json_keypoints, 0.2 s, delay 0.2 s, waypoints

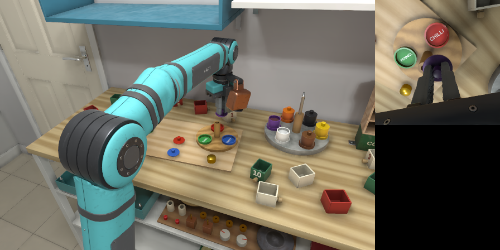R 690 -277 126, 0 1 -100, 58 -81 -1, 13. Camera -154 -244 641, 82 10 -57, 8 -100 -6
{"arm": {"points": [689.9, -277.7, 246.2, 680.4, -263.4, 126.3, 699.6, -290.3, 126.1]}}

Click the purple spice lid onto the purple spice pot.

{"arm": {"points": [709.9, -406.0, 246.2, 704.8, -397.0, 126.2, 714.6, -414.5, 126.2]}}
